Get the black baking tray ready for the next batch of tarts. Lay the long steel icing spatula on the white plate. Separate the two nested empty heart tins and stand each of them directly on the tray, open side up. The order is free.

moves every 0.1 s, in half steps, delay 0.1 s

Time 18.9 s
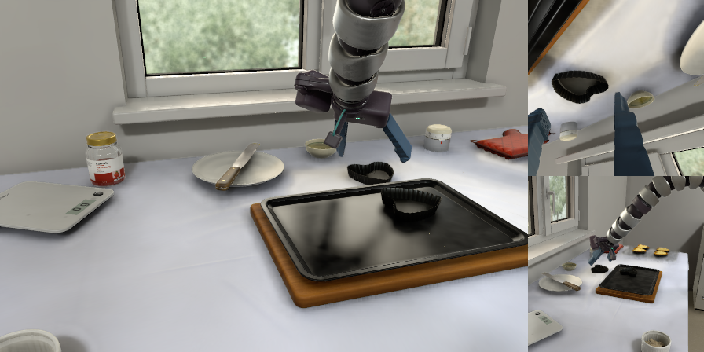C522 R548580469512575565405491528116e543475380

R504534508502498500500
R504528504
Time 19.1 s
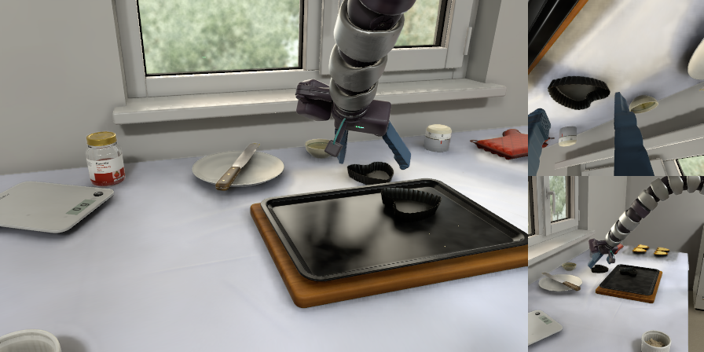C522 R548584470512575565404491528116e545479381

R506526496
R508518496
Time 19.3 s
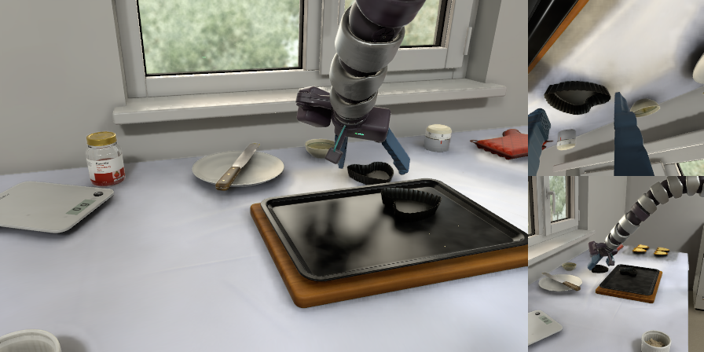C522 R549587470512575565404491528116e546483381

R506506498
hold
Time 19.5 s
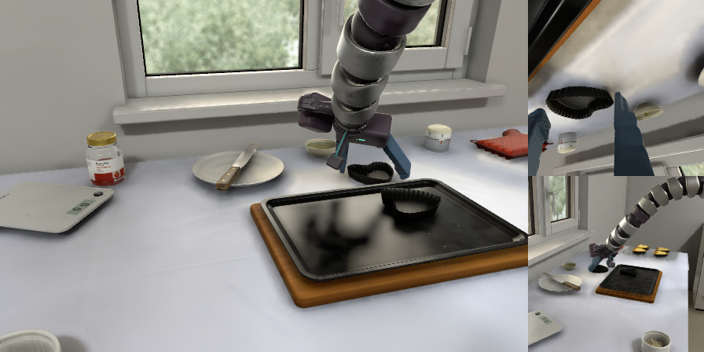C522 R549588470512575565404491528116e547484381

hold
R500496498500500500478
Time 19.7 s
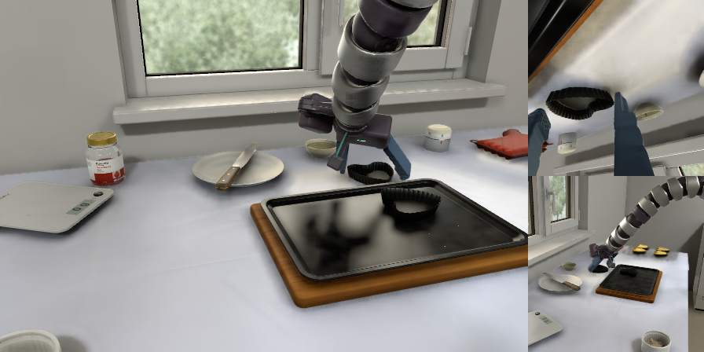C522 R549588470512575565404491527116e548484380

hold
hold
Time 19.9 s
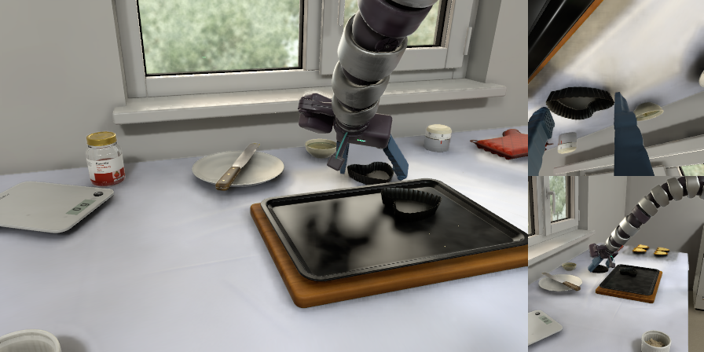C522 R550588470512575565404491528100e547484381

hold
hold
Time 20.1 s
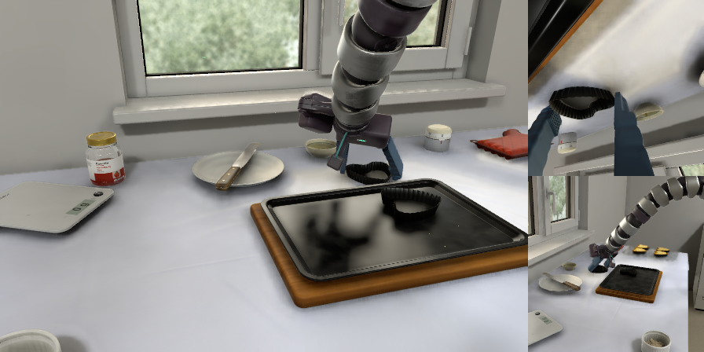C522 R550588470512575565404491528099e547484381

R500496498502500502493
R500496498502500502504
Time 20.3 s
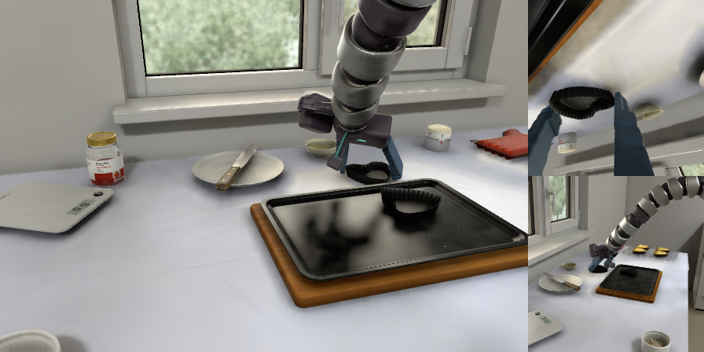C522 R550588470512575566404491528099e548484380

hold
hold
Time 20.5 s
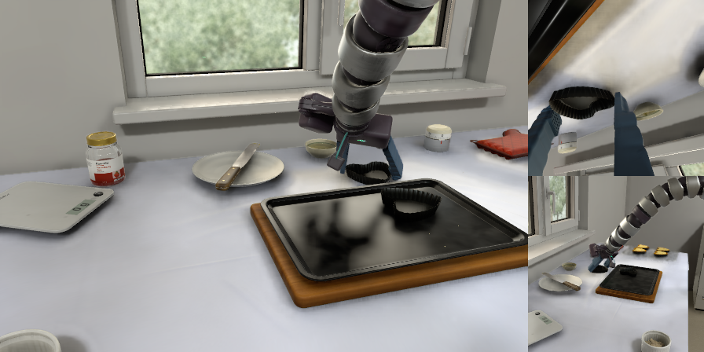C522 R549588470512575566404491528099e548484380

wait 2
R502476500
R500454496500502500500
